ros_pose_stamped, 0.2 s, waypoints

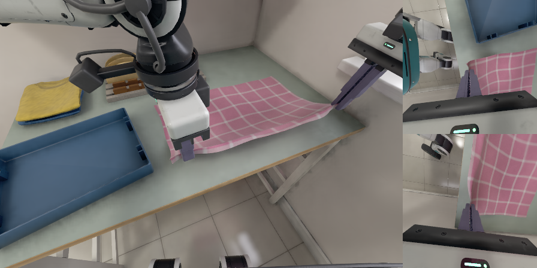R 477 -380 104, 6 5 -100, 94 34 7, 3. L 338 19 105, 5 -4 -100, 94 34 4, 3. Base. Head -2 50. Camera 147 -3 390, 64 -2 -77, -4 -100 0
right_pose: {position: {x: 0.4767, y: -0.3797, z: 0.1043}, orientation: {x: 0.573, y: 0.819, z: 0.037, w: 0.009}}
right_gripper: {position: 0.0031}
left_pose: {position: {x: 0.3377, y: 0.0191, z: 0.1052}, orientation: {x: 0.573, y: 0.819, z: -0.003, w: 0.035}}
left_gripper: {position: 0.0029}
base: {forward: 0.0000, left: 0.0000, turn_left: 0.000}
head: {pan: -0.038, tilt: 0.874}

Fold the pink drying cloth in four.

right_pose: {position: {x: 0.4703, y: -0.3904, z: 0.1533}, orientation: {x: 0.573, y: 0.819, z: 0.037, w: 0.009}}
right_gripper: {position: 0.0060}
left_pose: {position: {x: 0.3315, y: 0.0084, z: 0.1542}, orientation: {x: 0.573, y: 0.819, z: -0.011, w: 0.030}}
left_gripper: {position: 0.0059}
